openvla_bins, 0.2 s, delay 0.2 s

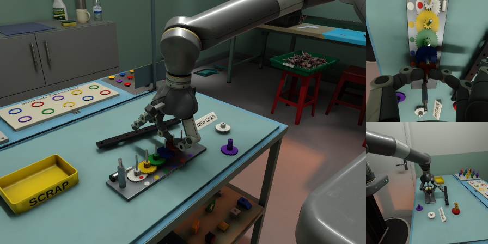R -28 56 783, -9 84 53, -74 -42 53, 8, tips 0 -18 156, 30 119 162, 0 13 158, -30 118 162. Base. Camera 493, 3 -87 -49

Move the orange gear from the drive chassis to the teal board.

129 108 117 128 128 128 0 128 124 130 128 124 131 128 134 131 128 124 130 128 128 128
